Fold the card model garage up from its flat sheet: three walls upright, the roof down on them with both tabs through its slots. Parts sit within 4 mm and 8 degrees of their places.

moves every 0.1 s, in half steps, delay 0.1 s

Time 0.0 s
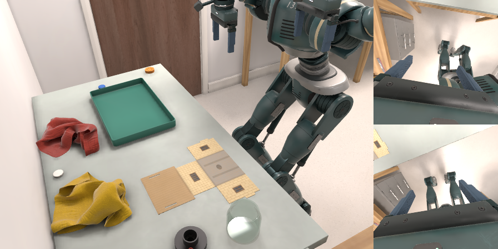C537 R528613511501600500465501594110e504574582 L584591460500600500466500594110e652550433

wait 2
L499500496502500502500
L496500489505498505500
L493498483507496507500
L490500476509494510500e511528486
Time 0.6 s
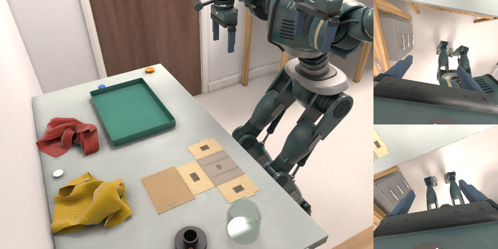C537 R528613511501600500465501594110e504574582 L583591459497600502465497594110e652552431

L489502470512494510500e513538482
L486504463516494513500e510550475
L483508459518494513500e505558470
L477512456518494515500
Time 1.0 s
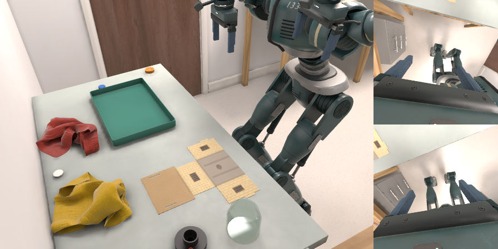C537 R528613511501600500465501594110e504574582 L580592450487598514461482590110e655564425

L473520457518494513500
L466526458520496512500
L458534461520500512500e472580463
L451540465519502509500e456580462
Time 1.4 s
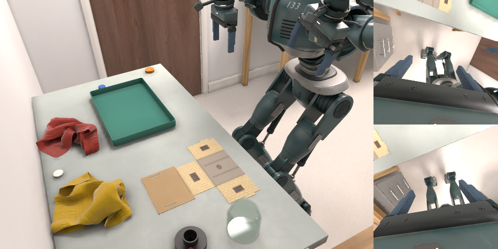C537 R528613511501600499465501594110e504574582 L574596442478594526461467586110e653575420

L441546474517506507500e443574462
L434550485514508502500
L428550496508512501500e419558472
L424552506504516499500e411550477
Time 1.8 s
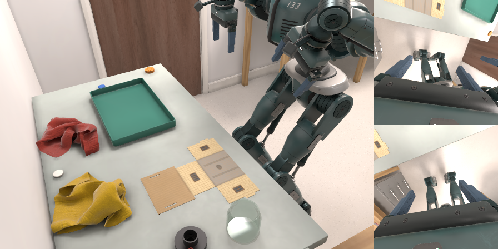C537 R528613511501600500465501594110e504573582 L559607437477589539469455583110e636595411

L420550517501518496500e405534484
L419546525495518495500e404520490
L420542529489520494500e399508497
L423536534485520493500e404496502
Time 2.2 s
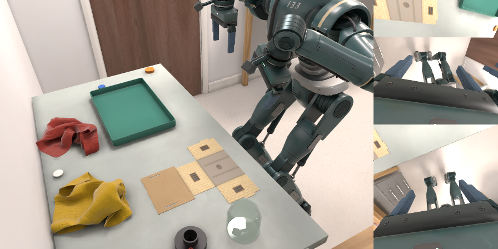C537 R528613511501600500465501594110e504574582 L541617442486591540479458588110e615600408

L430532533481520493500e407486509
L438528530477518494500e417476512
L445522527474518496500e422472515
Re500500500 L450516522474516496500e432468521
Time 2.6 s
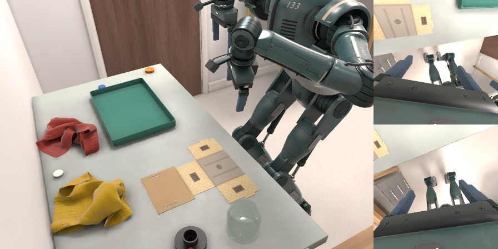C537 R528613511501600500465501594110e504573582 L529622447494596528489472595110e600597410

L457512517474514496500e442466521
L463508512476510498500e452468520
L470504509478508498500e456472521
L475502506480508499500e469474517
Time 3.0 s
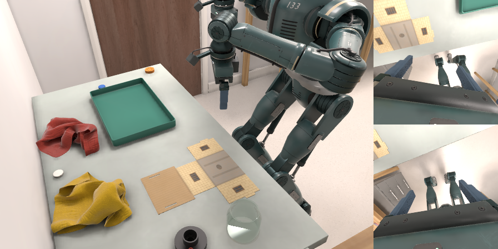C537 R528613511501600500465501594110e504573582 L519624451500600508498492600110e584589416

L481502503484506499500e475482514
L488502500490504500500e488486508
L494500499e495494503
hold
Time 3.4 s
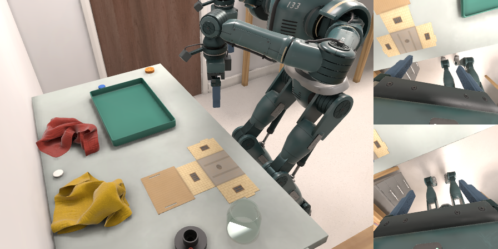C537 R528613511501600500465501594110e504574582 L516625451500600500501500600110e581586418

hold
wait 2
B502502503
B505507510
B509513518
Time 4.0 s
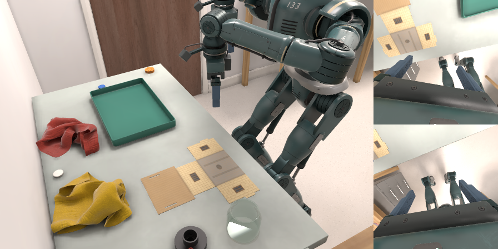C537 R528613511501600499465501594110e503573581 L516625451500600500501500600110e581586417

B513519526
B517524533
B519529540
B521532545
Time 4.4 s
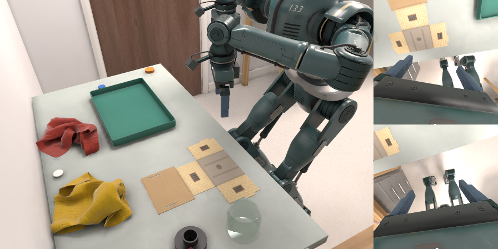C537 R528613496501600499458501591110e499573564 L521625435500600500494500600110e588586407

B523535548
B525537551
B525538552
B525537551
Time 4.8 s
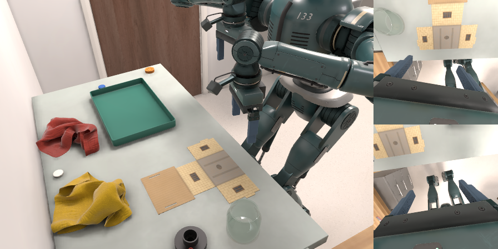C537 R533613464501600500444501583110e493573522 L536625402500600500478500597110e609586383

B524536549
B522533547
B520530543
B517526537
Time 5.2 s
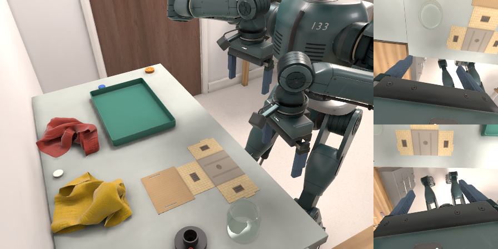C537 R542613436501600500433500574110e493573489 L554625375500600500464500593110e628586368

B514522530
B511516522
B508510514
B504504506
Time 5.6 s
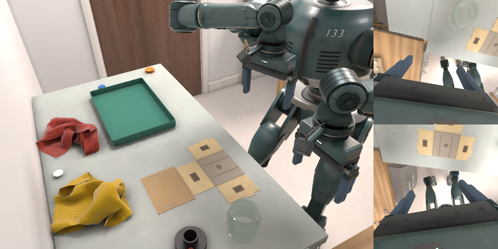C537 R549613420501600500427500568110e496573472 L566625361500600500456499590110e639586361

hold
hold
hold
hold
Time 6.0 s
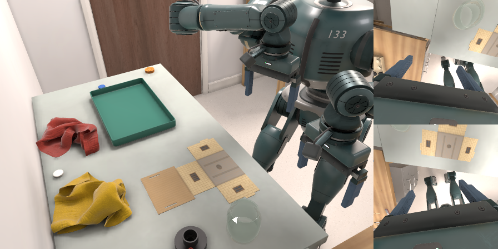C537 R549613420501600500426501568110e496573471 L566625361500600500456500590110e639586361

R491508505500502502460 L492506509500500502460
R480518513497506504460 L483512519497500504460
R462536524495510505460 L465522537497500508460
R446550534494514509460 L451530551496500510460
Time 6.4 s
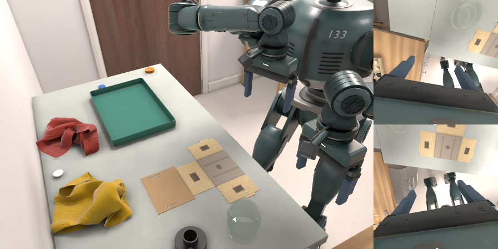C537 R546615421499600498428500570095e492575475 L564626363498600499456500590091e637587361

R437558538494518509460 L444534558494500511460
R432560541492518511460 L441536561494500511460
R432560541492518511460 L441538563494500513460
R432560541492518511460 L441538563496502513460
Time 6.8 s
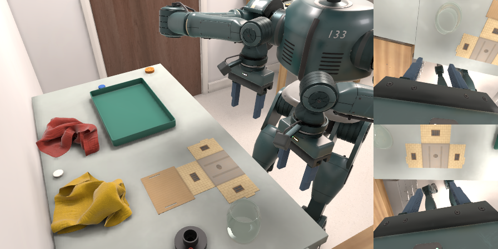C537 R532628429491599494438499578059e484582489 L551634376490599495456500590055e627590361

R432562541494518511460 L443538563496500513460
R432562541494518511460 L443538563494500513460
R435560538492518511464 L444538558494500511467
R439560534492516509500e492524560 L449542548496500510500
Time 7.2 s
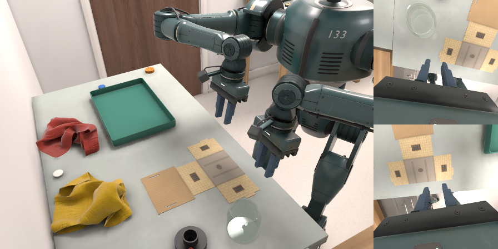C537 R519640437483598491448499585027e480587500 L540641387482598491456500590024e618593363

R452562522497510508500e498510534 L461548530499500508500e463518514
R464562510497506506500e498528522 L472554511
R474560500 L478554498
R481558495 L483554495
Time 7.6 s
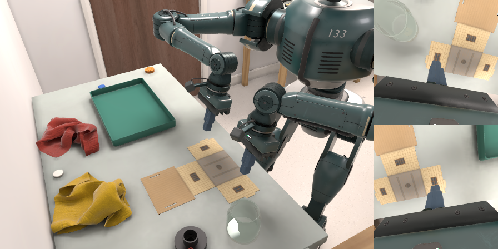C537 R508655442477597488456500590000e478595511 L531653394477597489456500590000e609599367

R485544493 L489542494
R491528494 L492528497
R496514497
L500502500
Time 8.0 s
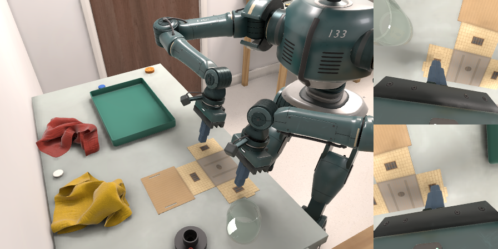C537 R505663441477597488456500590000e478598511 L528661393477597489456500590000e608602367

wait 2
L500500500
hold
R500500500 L500502500
R498510498 L499516496
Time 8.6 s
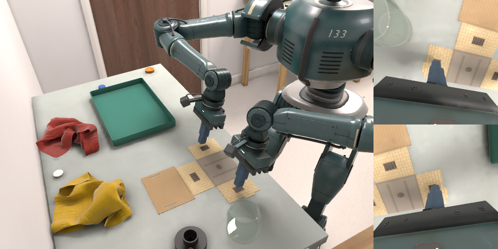C537 R505663440477597488456500590000e478598510 L528661393477597489456500590000e608602367

R497520493 L497530491
R499522496 L497532493
R500520498 L498524498
R500512500
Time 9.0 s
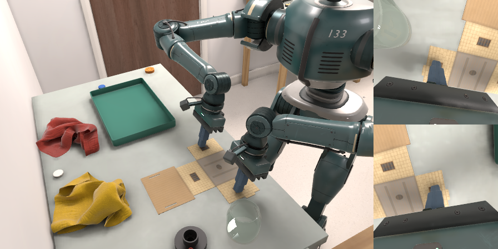C537 R505667440477597488456500590000e479600509 L528666392477597489456500590000e608605368

hold
L500508502500500500500
hold
hold
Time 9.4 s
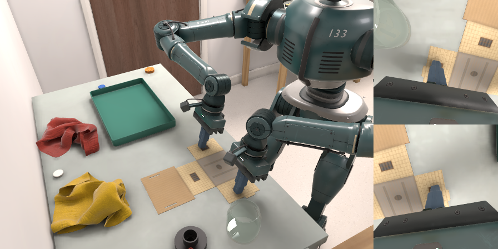C537 R505667440477596488456500590000e479600509 L528666391477597489456500590000e608605368

R499504506 L501506508
R497504516 L499504518
R496504534 L496504536
R494504550 L494504550
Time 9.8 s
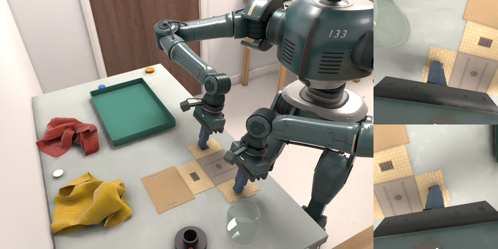C537 R505667441477596488455501590000e478600513 L527666394477597488456500590000e606605369

R493504556 L495504556
R493504554 L495504554
R495504540 L495502542
R496502526 L497502528
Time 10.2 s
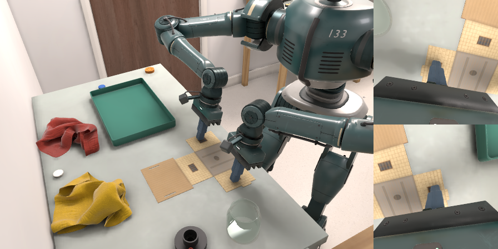C537 R504667451477596488455501590000e479600522 L526666403477597488456500590000e602605371

R498496514 L498496514
R497490506502500498500 L500490502
R491488505505500495500 L498488489503500494500
R482492509506500487500 L495490479506500487500
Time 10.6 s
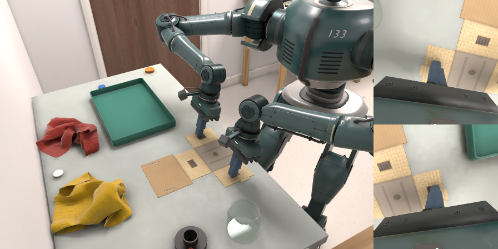C537 R503666455478597489455500589000e479599527 L526665407477597489456500590000e600605372

R469494517510500477500 L494492464510500477500
R462492522513500472500 L493494456513502472500
R466492519512500476500 L494494461512502476500
R475494514509500481500 L494494473509500481500
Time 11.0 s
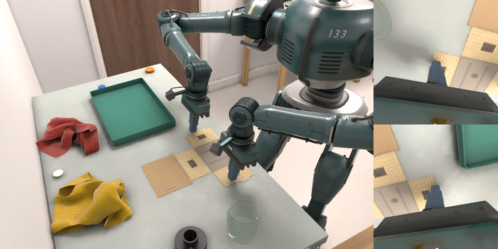C537 R496664459494600497455500590000e480597533 L524663399494600497456500590000e597603374

R487496508 L498496486
hold
R500500500500500500500 L500500498500500500500
hold
